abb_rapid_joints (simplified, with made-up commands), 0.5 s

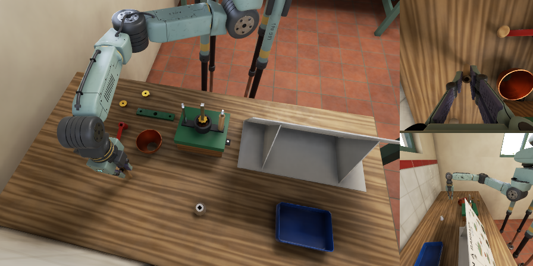R joints 64 96 -87 74 95 -94 -79, 775 -279 84, 1 0 -100, -100 2 -1, 15. Torso joints 619. Base. Camera 932 11 725, -45 -11 -89, -19 98 -2
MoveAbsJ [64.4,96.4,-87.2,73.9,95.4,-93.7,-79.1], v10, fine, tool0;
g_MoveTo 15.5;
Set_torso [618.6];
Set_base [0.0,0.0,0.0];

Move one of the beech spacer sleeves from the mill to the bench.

MoveAbsJ [63.5,96.0,-88.0,73.3,94.8,-93.9,-78.9], v20, fine, tool0;
g_MoveTo 10.2;
Set_base [-0.1,0.0,0.0];
